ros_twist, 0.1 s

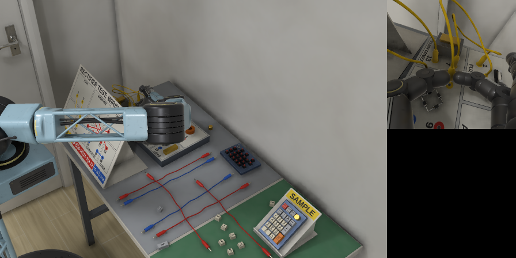R 662 184 76, -8 87 -48, 98 16 14, 3, tips 0 -14 158, 30 96 176, 0 12 161, -30 94 177. Base. Camera -204 -1207 1358, 49 58 -65, 76 -64 1

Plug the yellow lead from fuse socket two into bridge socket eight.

twist: {linear: {x: -0.003, y: -0.007, z: -0.015}, angular: {x: 0.00, y: 0.00, z: 0.00}}
gripper: {position: 0.000}
thumb: {thumb_x: 0.000, thumb_y: 0.000, thumb_z: 0.000}
index: {index_x: 0.000, index_y: 0.000, index_z: 0.000}
middle: {middle_x: 0.000, middle_y: 0.000, middle_z: 0.000}
ring: {ring_x: 0.000, ring_y: 0.000, ring_z: 0.000}
cmd_vel: {linear: {x: 0.000, y: 0.000}, angular: {z: 0.00}}
